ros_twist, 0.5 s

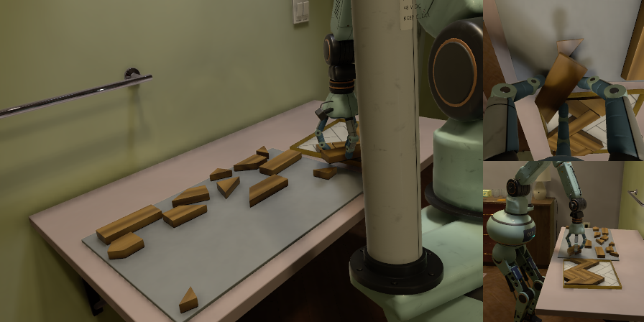R 448 -120 69, 0 1 -100, 99 -14 -1, 55, tips 0 -40 147, 28 17 146, -29 17 147. Base. Camera -357 463 478, 86 -32 -40, -39 -92 -9

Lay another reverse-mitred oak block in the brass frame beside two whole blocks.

twist: {linear: {x: 0.066, y: -0.214, z: -0.016}, angular: {x: -0.01, y: 0.00, z: -0.32}}
gripper: {position: 0.040}
thumb: {thumb_x: 0.000, thumb_y: 0.000, thumb_z: 0.000}
index: {index_x: 0.000, index_y: 0.000, index_z: 0.000}
middle: {middle_x: 0.000, middle_y: 0.000, middle_z: 0.000}
cmd_vel: {linear: {x: 0.000, y: 0.000}, angular: {z: 0.000}}
